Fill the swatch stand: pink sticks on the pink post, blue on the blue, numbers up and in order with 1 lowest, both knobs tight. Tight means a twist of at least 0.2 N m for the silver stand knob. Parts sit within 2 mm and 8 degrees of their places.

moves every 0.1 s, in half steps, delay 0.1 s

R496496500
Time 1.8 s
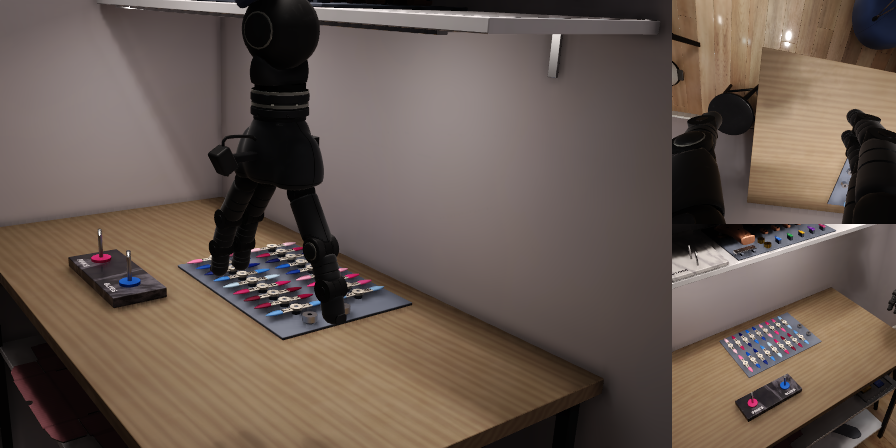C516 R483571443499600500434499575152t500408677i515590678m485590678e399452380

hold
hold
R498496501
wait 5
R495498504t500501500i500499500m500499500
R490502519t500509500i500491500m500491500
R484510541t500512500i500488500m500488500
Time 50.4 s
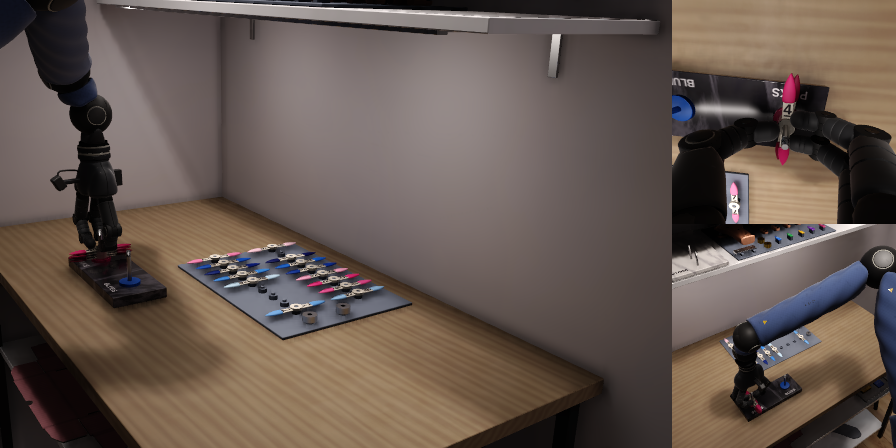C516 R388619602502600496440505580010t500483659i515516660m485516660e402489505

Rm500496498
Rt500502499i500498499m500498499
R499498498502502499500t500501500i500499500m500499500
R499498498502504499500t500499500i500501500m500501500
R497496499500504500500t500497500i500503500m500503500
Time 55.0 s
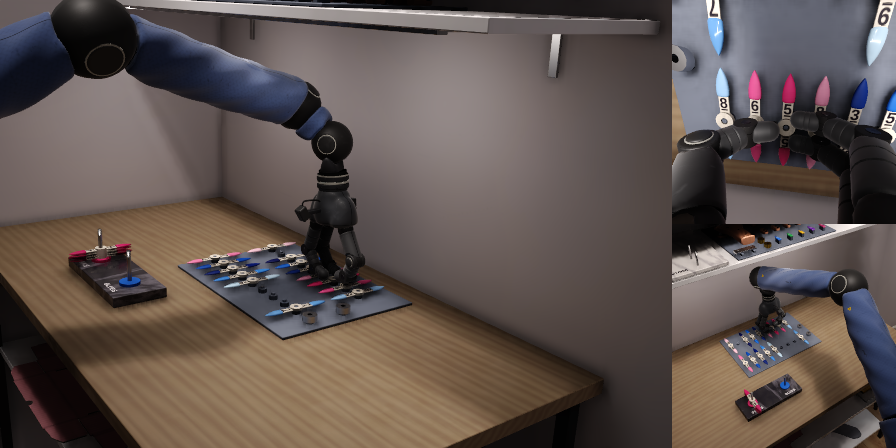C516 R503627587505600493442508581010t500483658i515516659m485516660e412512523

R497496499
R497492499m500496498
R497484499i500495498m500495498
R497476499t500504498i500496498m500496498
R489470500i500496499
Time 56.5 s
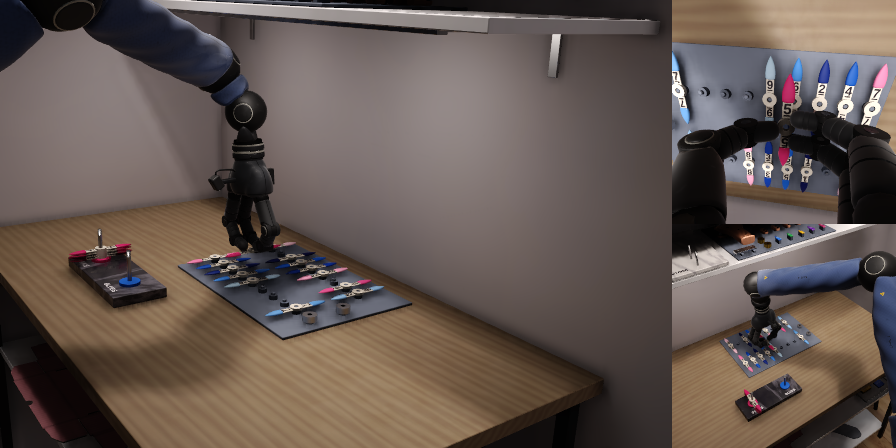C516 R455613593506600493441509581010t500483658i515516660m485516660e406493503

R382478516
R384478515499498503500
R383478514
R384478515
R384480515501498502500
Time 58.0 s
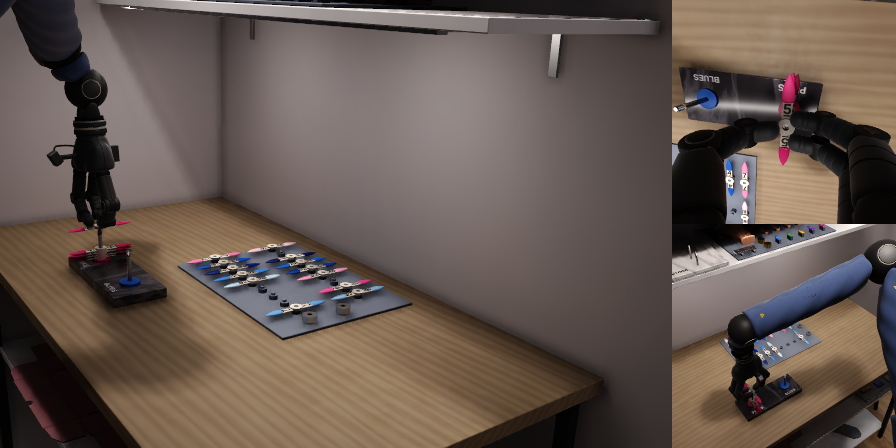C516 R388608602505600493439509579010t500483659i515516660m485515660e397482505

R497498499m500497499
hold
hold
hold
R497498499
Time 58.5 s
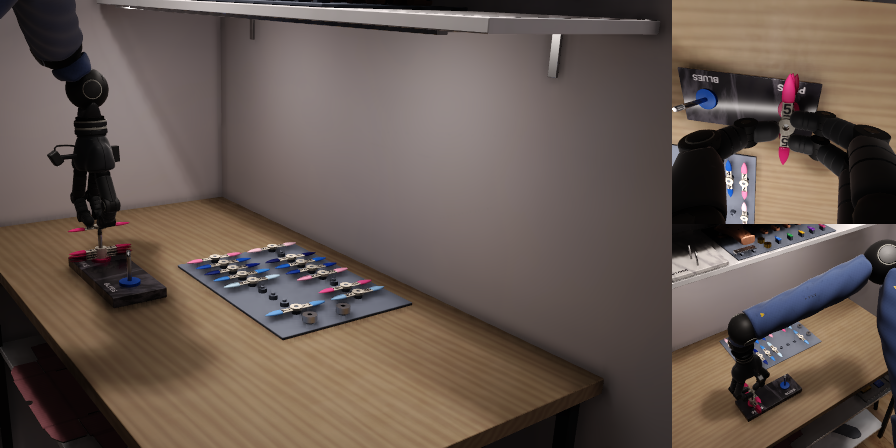C516 R388608602505600493439508579010t500483659i515516660m485515660e397482505

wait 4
R498498501
R498502501
R497508499
R497516497
R497522499i500497499m500497498
R498524501
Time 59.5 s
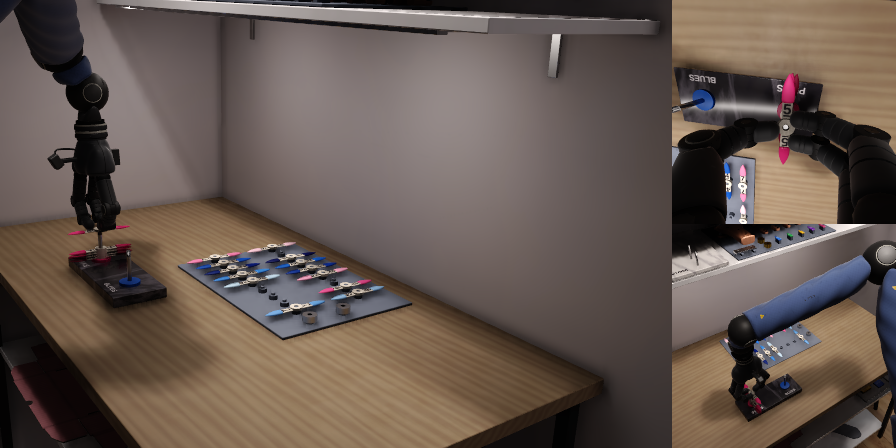C516 R388611602505600493439508579010t500483659i515516660m485515660e398484507

R497524499
R497524499
R497522499
R497514499
hold
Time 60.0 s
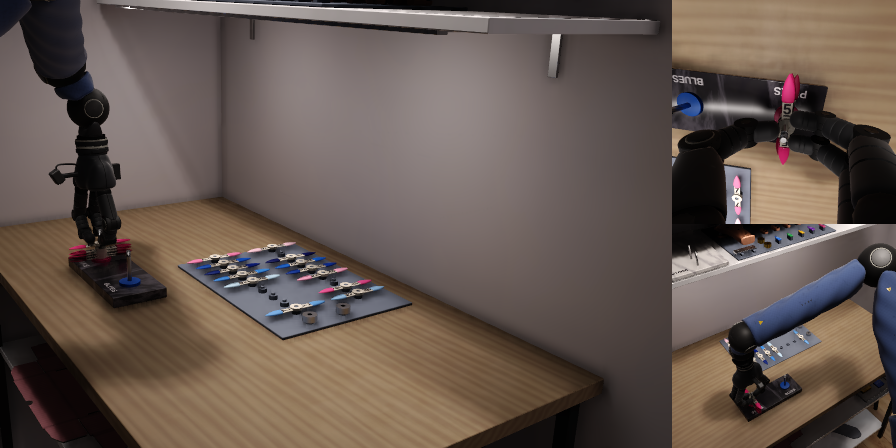C516 R388618602505600493439509579010t500483659i515516660m485515660e400486509

hold
R497496499500504500500t500503498i500498499m500498499
R500496500499506498500t500501500i500499500m500499500
Rt500499500i500501500m500501500
R497494499t500497500i500502500m500502500
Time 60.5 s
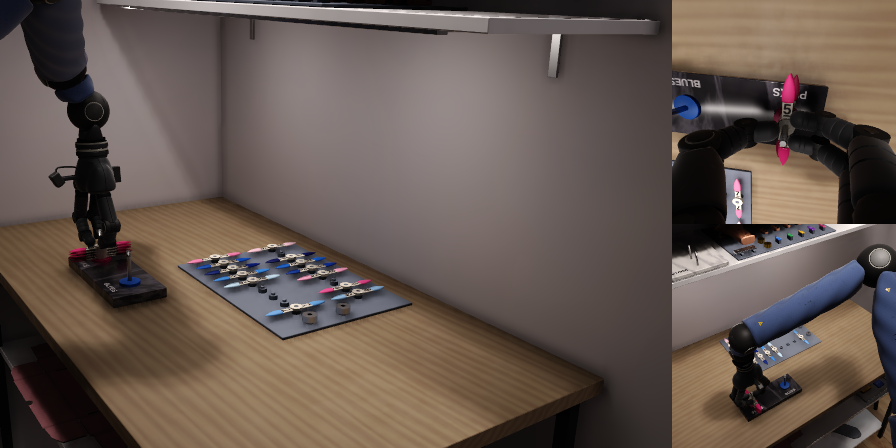C516 R388618602505600493441509580010t500483659i515516660m485515660e399486509

R497476499t500496500i500504500m500504500
R499456498t500495500i500505500m500505500
R506438498
R517436495
R551458489
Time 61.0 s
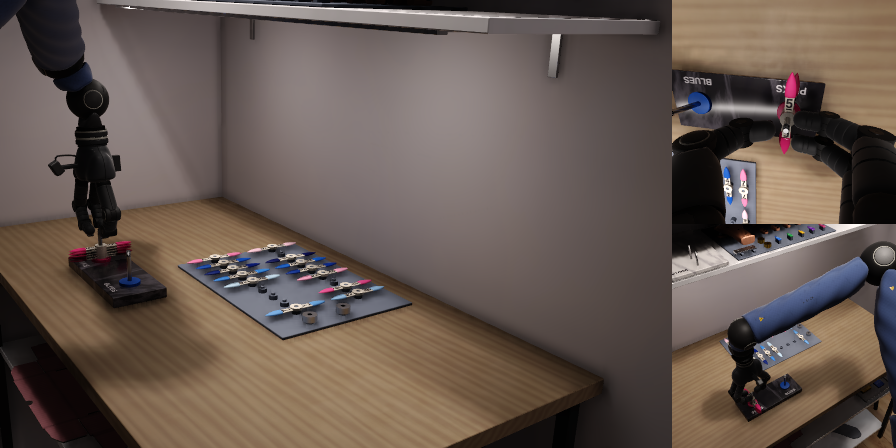C516 R390607602505600493441509580020t500478659i515521660m485521660e397482505

R587488481500500500500
R609508477
R611512476
R607512477
R607512477
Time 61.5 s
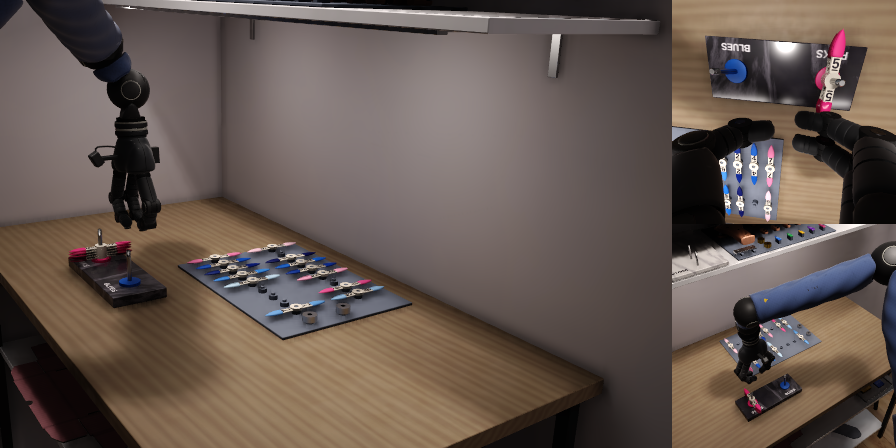C516 R416608597504600493441508580021t500478659i515521660m485521660e401486498

R609512477
R609512477499502498500
R609512477
R607512477
R610514479
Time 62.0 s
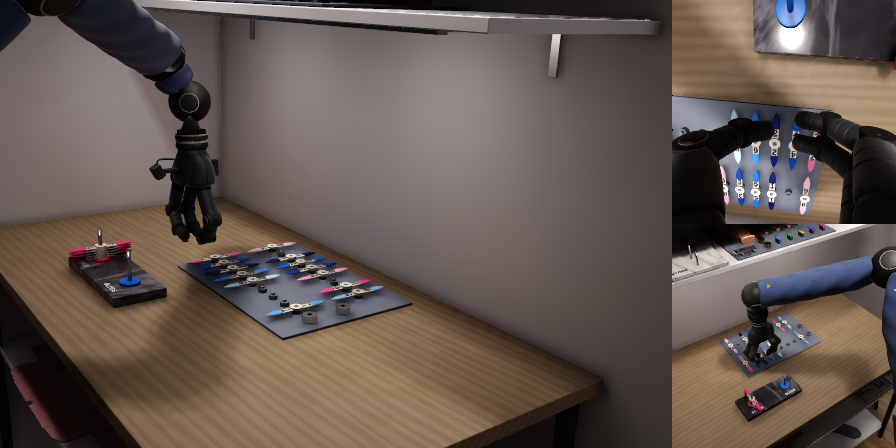C516 R445612591504600493442508581021t500478659i515521660m485521660e405491498

R610514479
R609512477
R609512477499500496500
R609512477
R608514479
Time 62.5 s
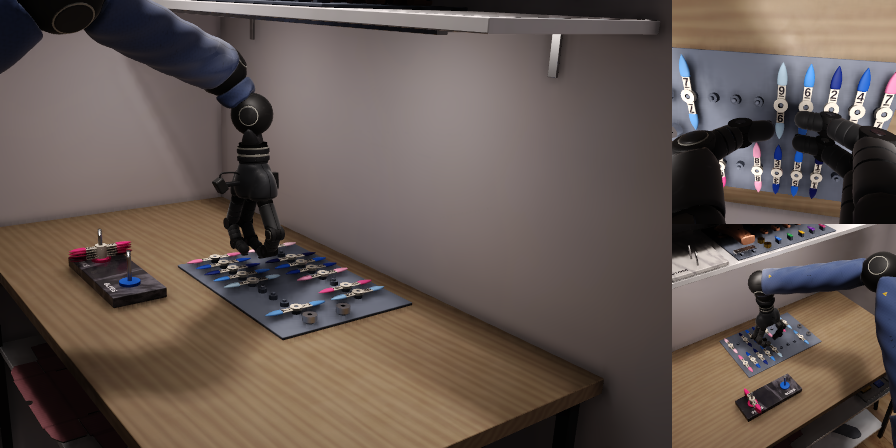C516 R471616587504600492442509581021t500478659i515521660m485521660e408497505

R607514477
R607514477500502496500
R603514479
R596516482
R572520487
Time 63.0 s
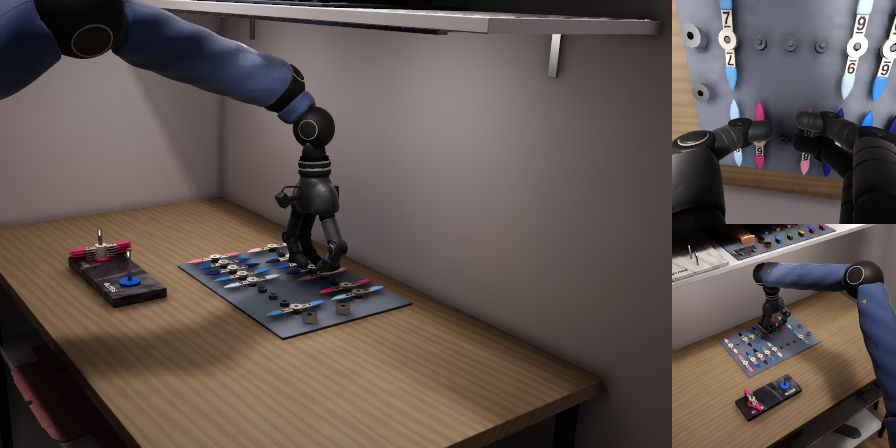C516 R502621581504600492443509582021t500478659i515521660m485521660e411507518

R546520491
R519518495
R506512498
R498506501
hold
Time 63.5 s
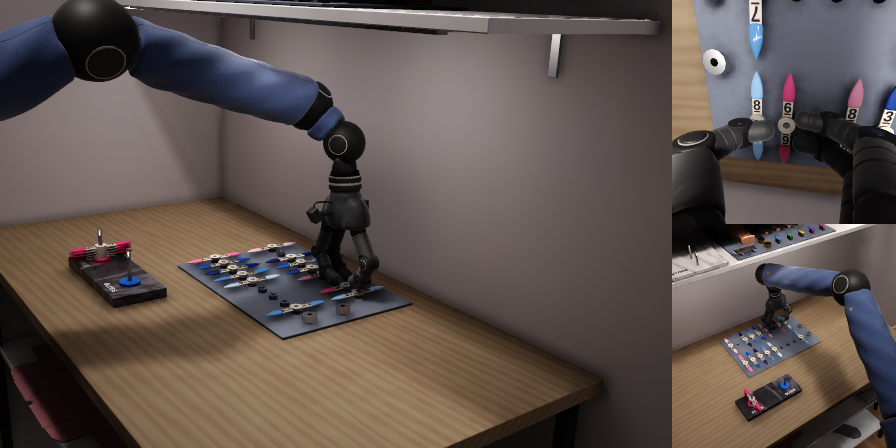C516 R509626580505600492443510582021t500478659i515521660m485521660e413513521

R496498500
hold
Rt500506500i500496500m500496500
R497498499t500507500i500495500m500495500
R497500497i500495500
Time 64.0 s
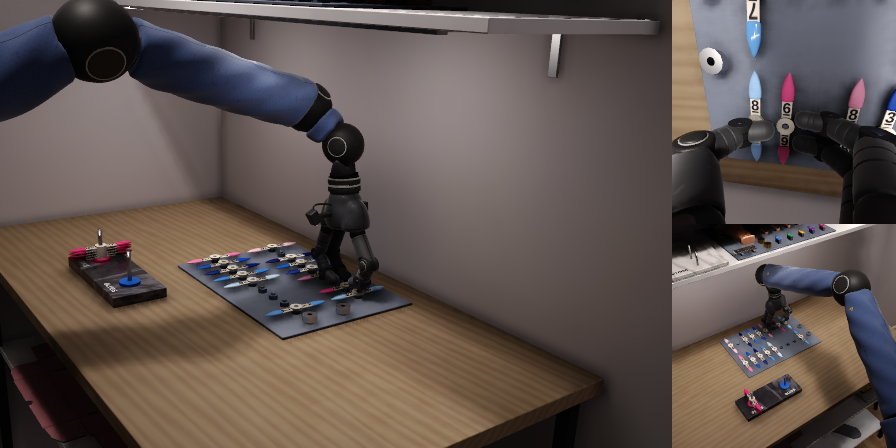C516 R508627580506600492443510581017t500480659i515520660m485519660e413513521

R497500497t500499500i500499500m500500501
Rt500500498i500499499m500499499
Rt500501498i500499499
Rt500503499i500498499m500497499
Rt500503499i500498499
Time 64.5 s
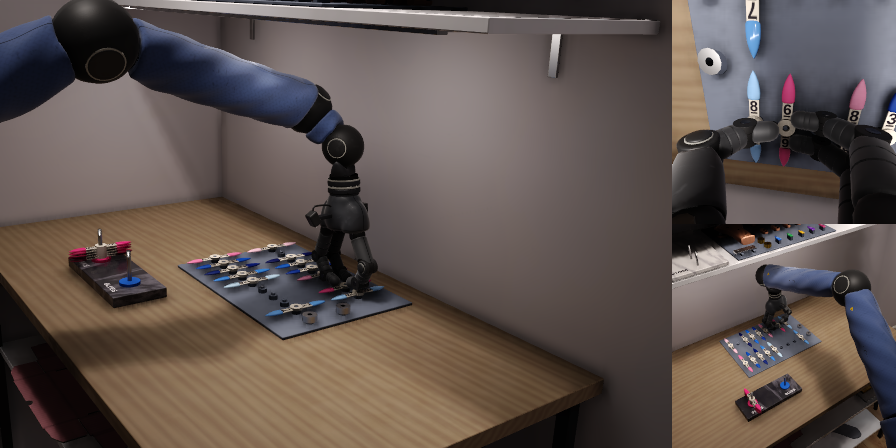C516 R508627580505600492443510582010t500483657i515516659m485516659e413513521

Rt500503499i500497499m500497499
R497490499t500504498
R497486499i500496499m500496498
R497478499t500505498
R493472498
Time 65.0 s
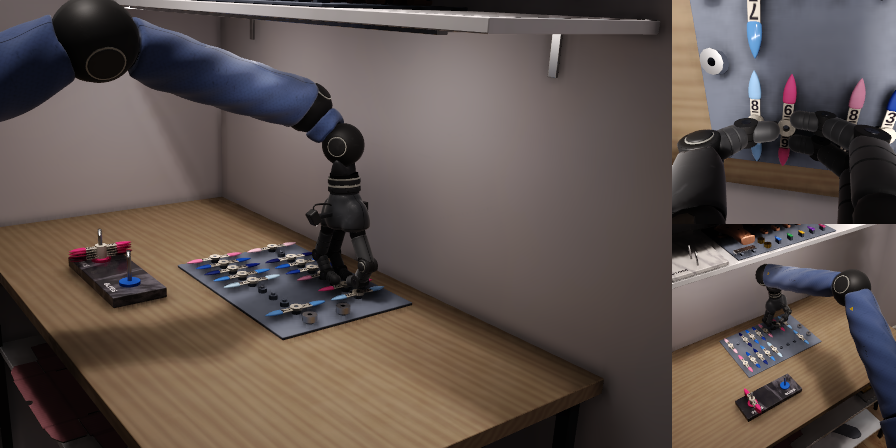C516 R508625580506600492443510582010t500484658i515516660m485516660e412512521

R479470502i500496498
R459470505t500506497m500495498
R432474512
R408478517i500495498
R393480518
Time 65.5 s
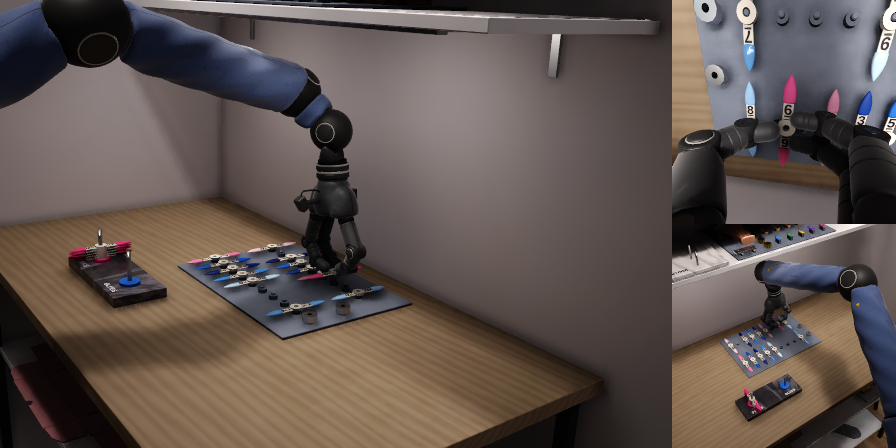C516 R498620582506600492443510581009t500484658i515516660m485516660e410504513

R389480518
R390482520499498503500
R390482520
R390482520
R388482520501498502500
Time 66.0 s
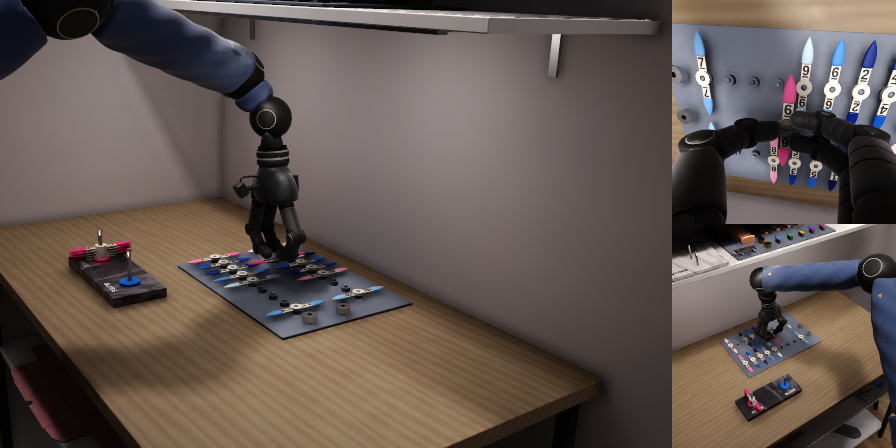C516 R467615587507599492442510581009t500484658i515516660m485516660e407495502

R388482520
R390482520
R390482521
R390482521
R388482520499498503500
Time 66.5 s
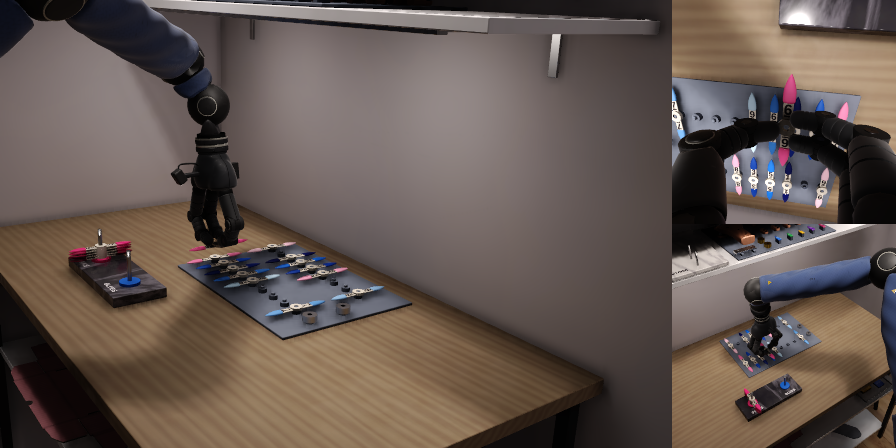C516 R442611592507599493441510580009t500484658i515516660m485516660e404490498

R388480520
R388480520
R390480521501498504500
R390482521
R390484521
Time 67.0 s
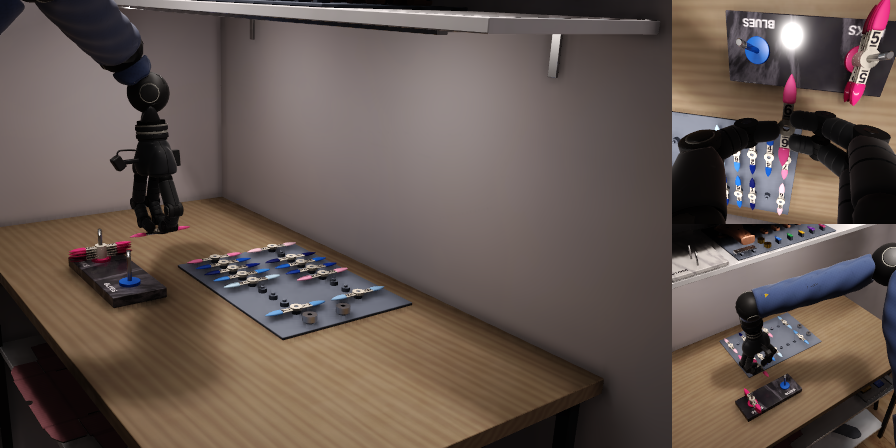C516 R411606598507600493440510579009t500484658i515516660m485516660e400484499

R392490521
R398498518
R422508513
R448512510
R476510505
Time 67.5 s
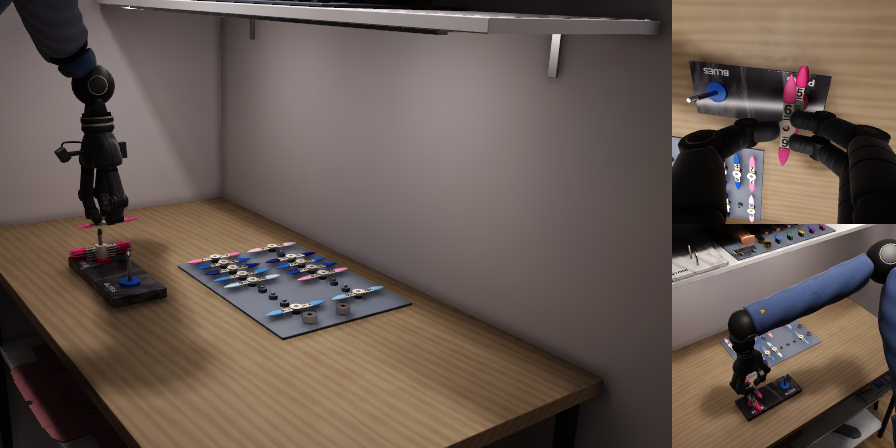C516 R389607602506600492440510579009t500484658i515516660m485516660e396481506

hold
R497498499
hold
hold
hold
R497498497500512500500
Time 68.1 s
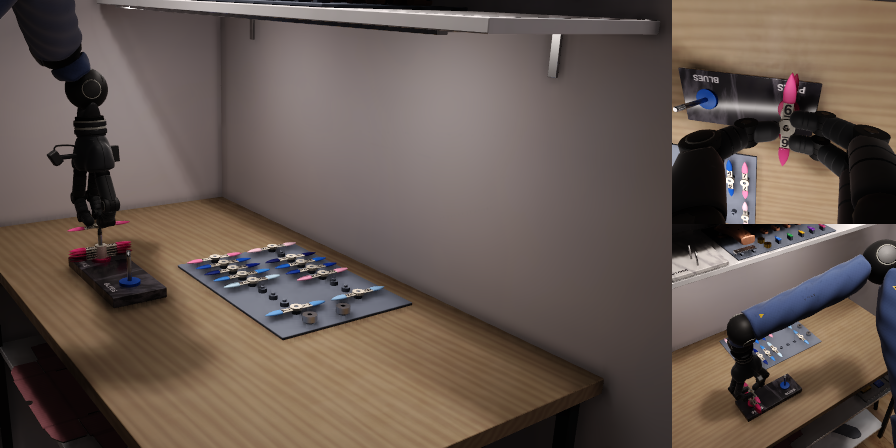C516 R388608602505600493440509579009t500484658i515516660m485516660e397482506

R497498497500524500500
R497500499500520500500
R497502499
R497504499
R497506499
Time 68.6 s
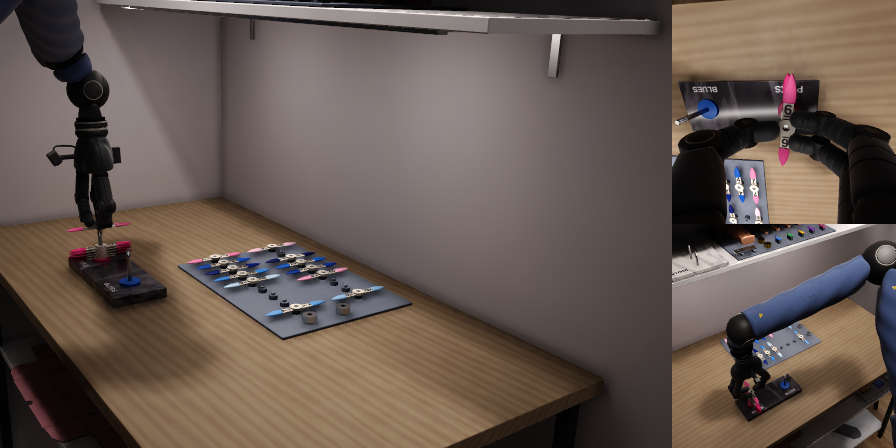C516 R388609602504600492449509586009t500484658i515516660m485516660e397483506

R497518499
R497528499
R497534499
R497534499t500504499i500497499m500497499
R499534498t500503500i500498500m500499500
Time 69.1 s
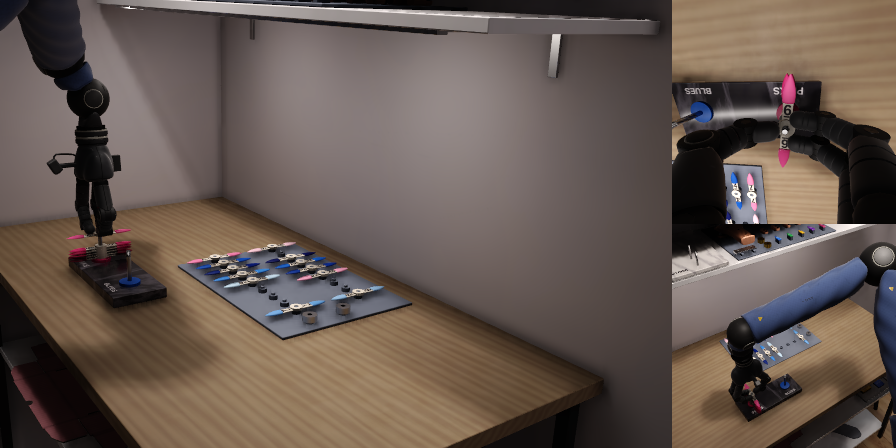C516 R388613602505600492449509586010t500482656i515515658m485515658e399485508

hold
hold
Rt500503499m500498499
Rt500502500i500499500m500499500
R497494499500498500500t500501500m500499500
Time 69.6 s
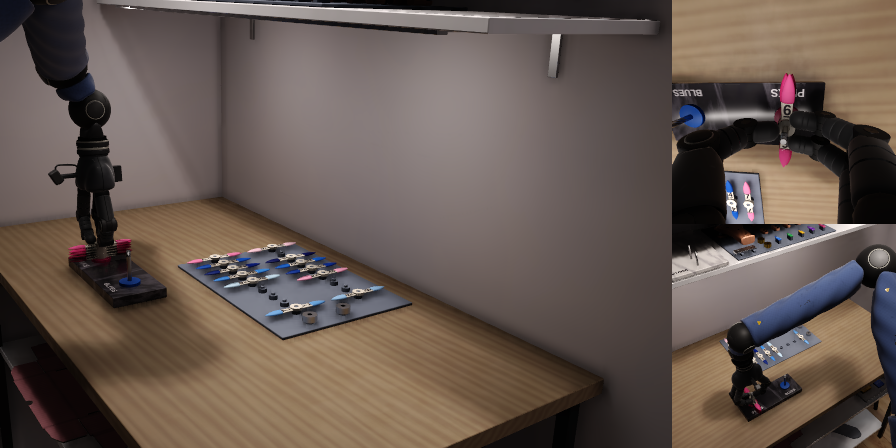C516 R388617602504600492449509586009t500483658i515515660m485516659e400487509

R497496499500494500500t500499500i500501500m500501500
Rt500497499i500502499m500502499
R497492499t500495499i500504499m500504499
R498478501t500496500i500504500
R500460500t500497501i500504501m500503501
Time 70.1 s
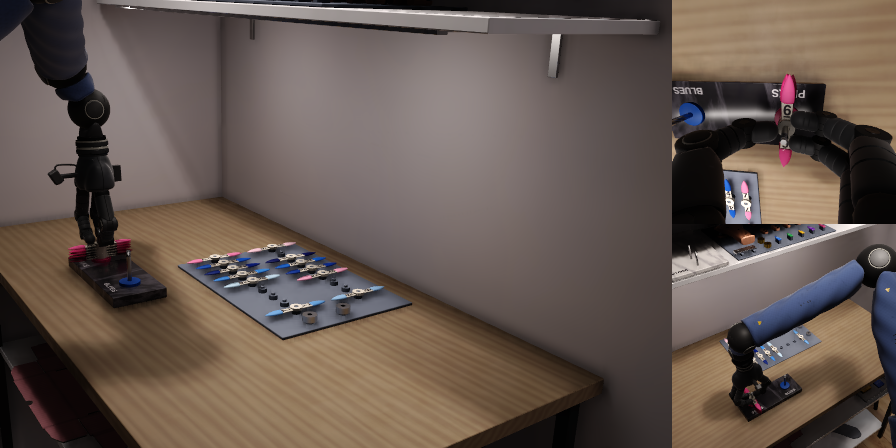C516 R388617602504600492447509584015t500480657i515518659m485518659e399486509

R504444500m500502501
R516440502
R547462510
R579492516499498498500
R597518522
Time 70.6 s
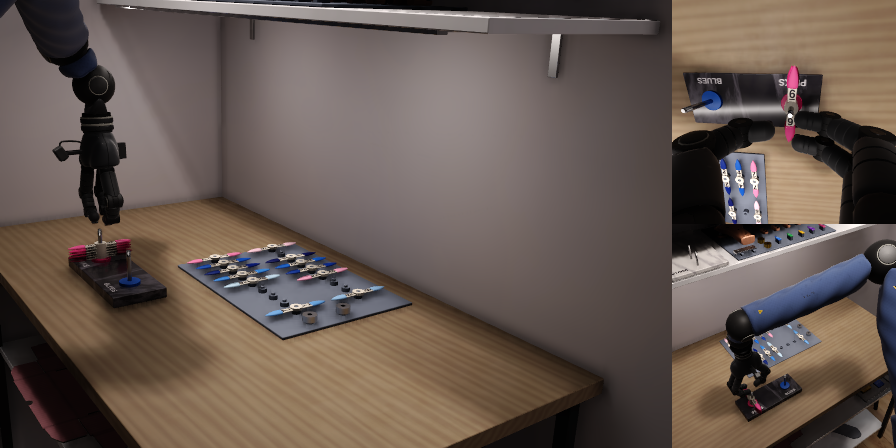C516 R397606604505600492446509584020t500478658i515521660m485520659e397482507

R599530522499496498500
R595534519
R593534519501496497500
R593534519
R593536519501496497500
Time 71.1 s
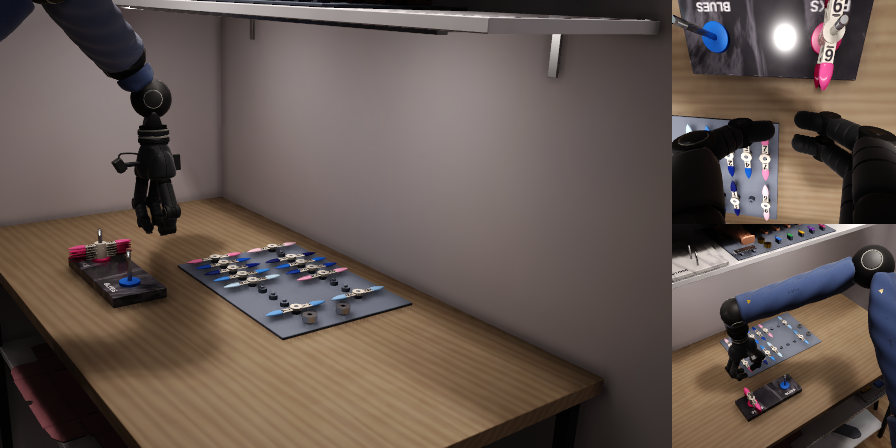C516 R423615610505600492444510582020t500478658i515521660m485520659e400489515

R589536519
R579534516501498497500
R559528513
R538522509
R517518504
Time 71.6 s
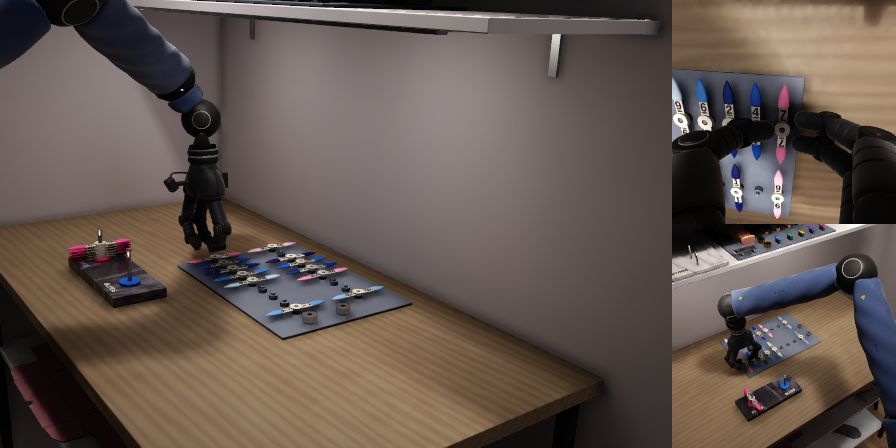C516 R441624614505600491443510582020t500478658i515521660m485520659e402495523

R504514500
R499508498
hold
hold
hold
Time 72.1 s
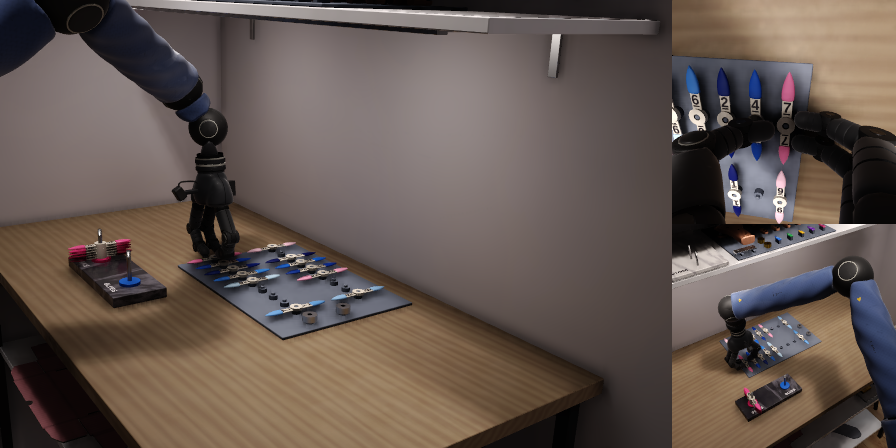C516 R442627614506600492443510582020t500478658i515521660m485520659e403497524

hold
hold
R497494497
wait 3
R497500499t500505500i500496500m500497500
R497504499t500506500i500495500m500496500
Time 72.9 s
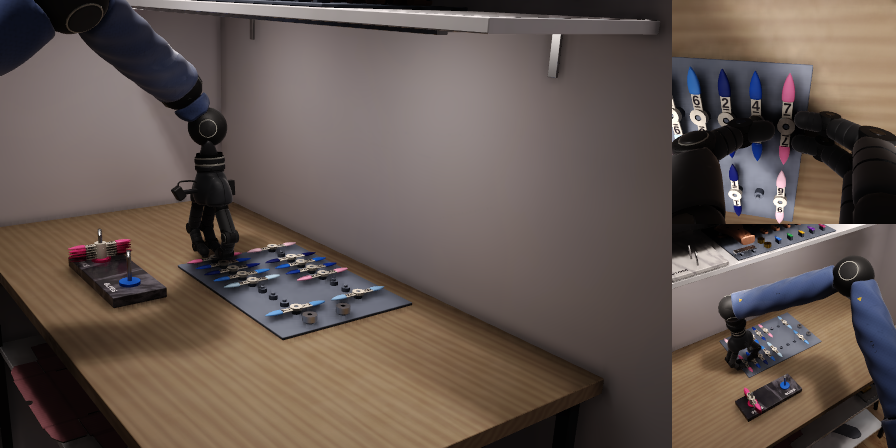C516 R442627614506600492443510582016t500480658i515519660m485519660e403496523

hold
Rt500499500i500499500m500499500
Rt500500499i500499500
Rt500501499i500499499m500499500
Rt500502499i500498499m500498499
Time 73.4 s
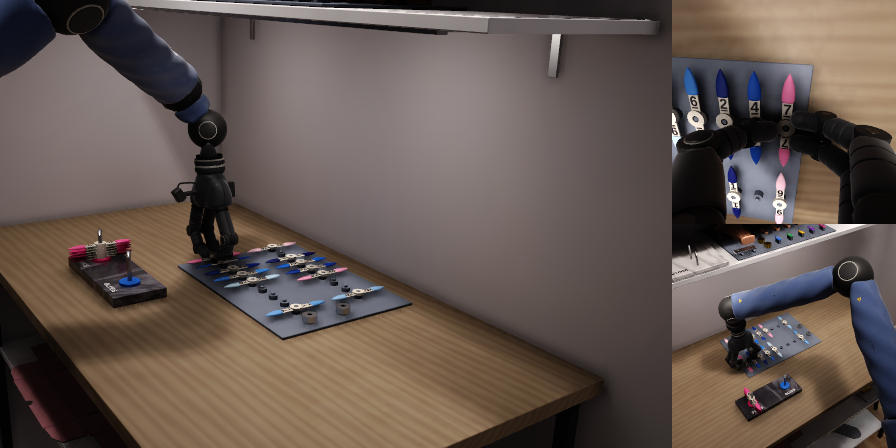C516 R442627614506600492443510582011t500483657i515516660m485517659e403497524

Rt500502499i500498499
R497492499t500502500
R497486499m500499500
R497478499
R496470500t500502499i500498500m500498500
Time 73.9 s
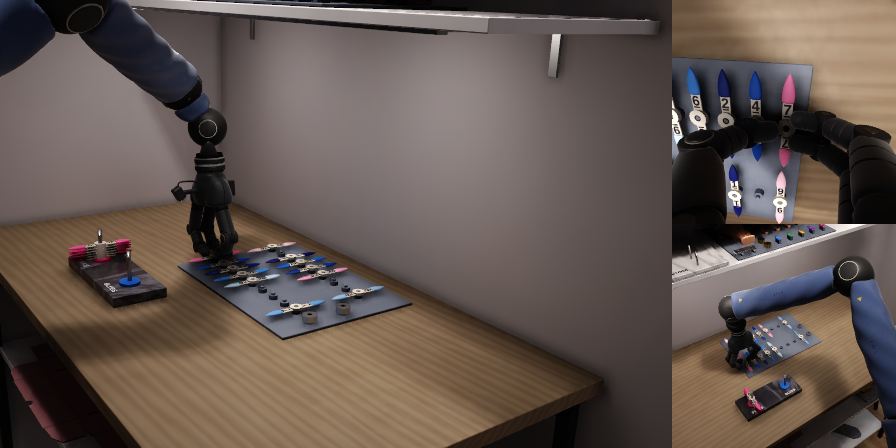C516 R442625614506600492443510582009t500484658i515516659m485516659e403496523

R486464497t500503499
R469460493500498500500i500497499
R446456487m500497499
R424450482t500504498i500496499
R413446480500498500500
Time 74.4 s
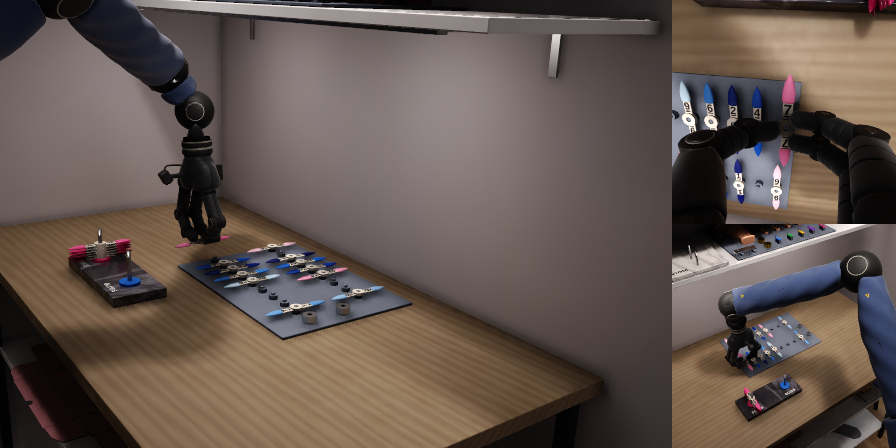C516 R430614611506600492442510581009t500484658i515515660m485516660e400489517

R408446480m500496498
R406450479499498503500t500505497i500496498
R404454480499498503500i500495498
R400472479i500496498
R397490478498498501500
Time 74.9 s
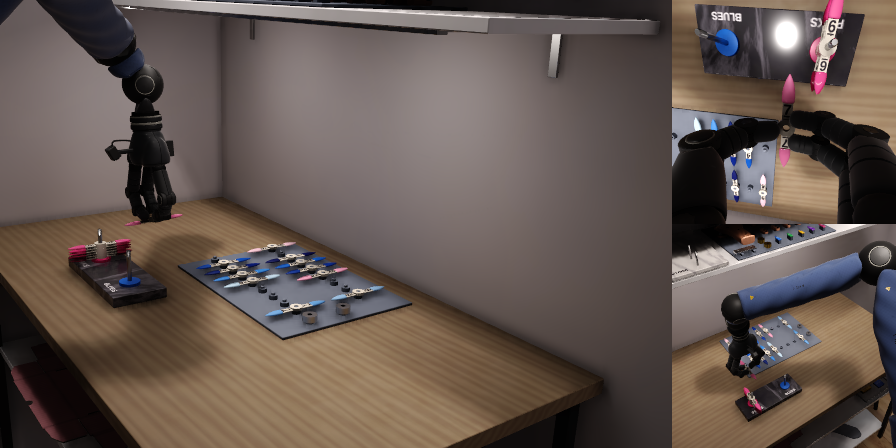C516 R406604606506600493441510580009t500484658i515515660m485515660e396482508

R400502479
R409506482499498503500
R432510486
R455514490
R478510494
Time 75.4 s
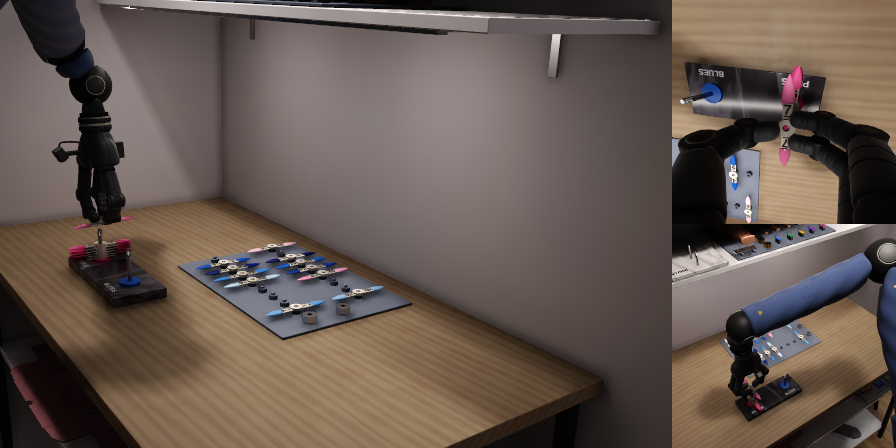C516 R389607602506600492440510579009t500484658i515515660m485515660e395480506

hold
R497496499
hold
hold
R497500499
R497502499
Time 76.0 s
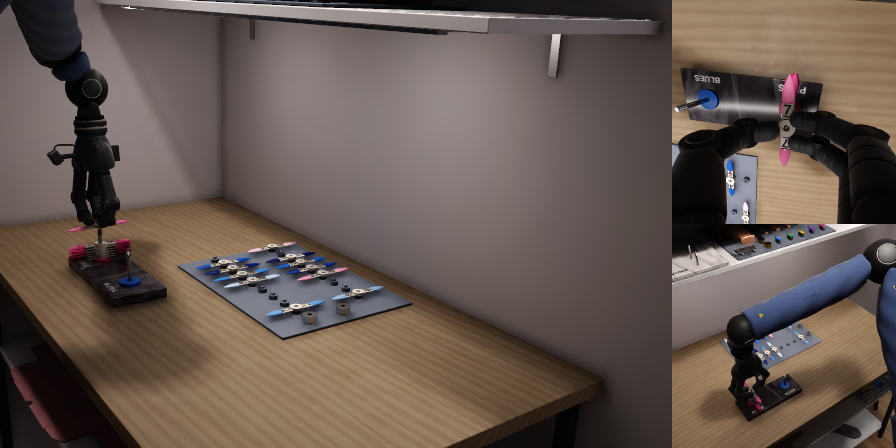C516 R388608602505600492440510579009t500484658i515515660m485515660e396481506

R497506499
R497508499
R497516499
R497522499
R497528499
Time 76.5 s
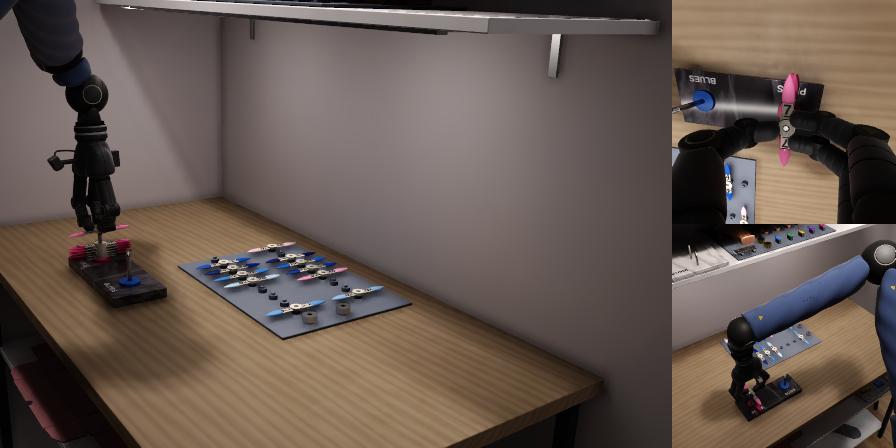C516 R388612602505600492440510579009t500484658i515515660m485515660e397483508

R497526499
R497514499
hold
hold
hold
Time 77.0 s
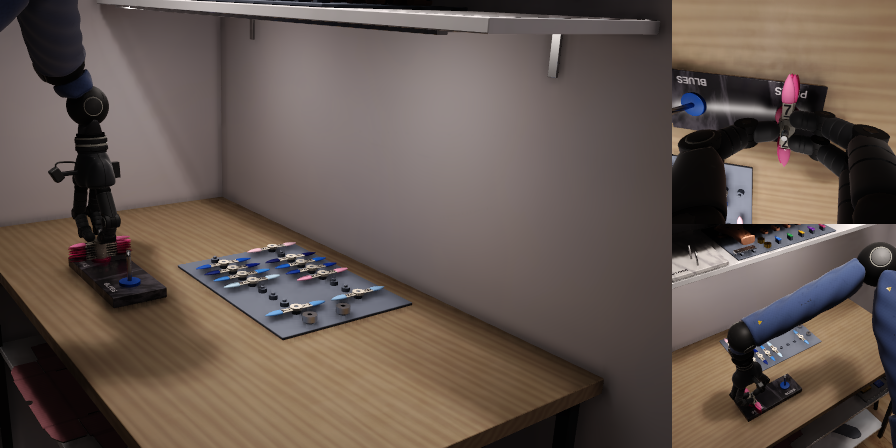C516 R388616602505600492440510579009t500484658i515515660m485515660e398484509

R497498499502502499500t500503498i500498499m500498499
R497496499502504499500t500501500i500499500m500499500
Rt500499500i500501500m500501500
R497494499499502498500t500497500i500503500m500503500
R497478499t500496500i500504500m500504500
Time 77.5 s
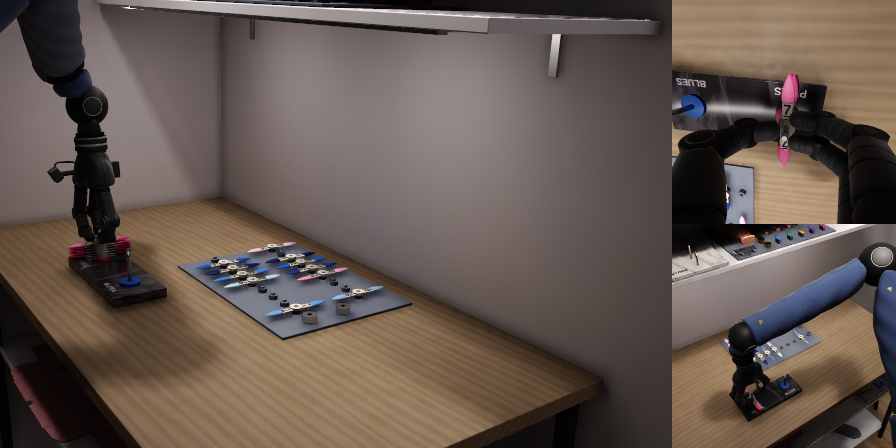C516 R388615602506600492441510580012t500482659i515517660m485517660e398484508

R502458499500500500500t500495500i500505500m500505500
R516446498
R536450494
R566472493t500499500
R593496491
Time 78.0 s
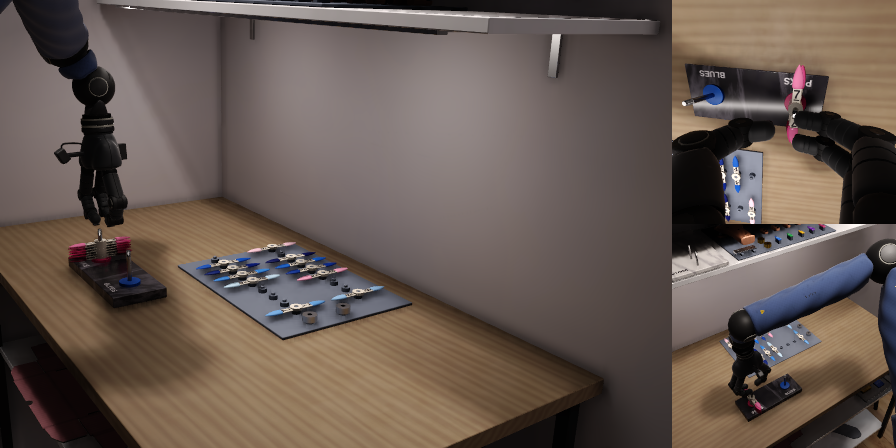C516 R398606601505600493441509580020t500478658i515521660m485521660e397481503

R606518491
R606526491
R606528491502500499500
R604528492
R604528492502502499500
